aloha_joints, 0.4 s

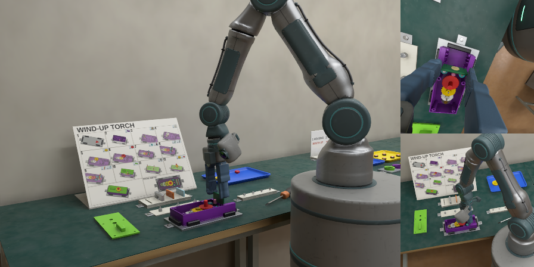R joints -32 25 134 9 27 -58, 319 200 874, -13 0 -99, -98 13 13, 52. Torso joints 181. Base. Camera -553 1026 1245, 76 -64 -15, -65 -76 -2
[-0.558, 0.440, 2.342, 0.151, 0.477, -1.019, 0.58, 0.181, 0.000, 0.000, 0.000]

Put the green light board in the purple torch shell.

[-0.558, 0.465, 2.343, 0.159, 0.450, -1.028, 0.53, 0.182, 0.000, 0.000, 0.000]
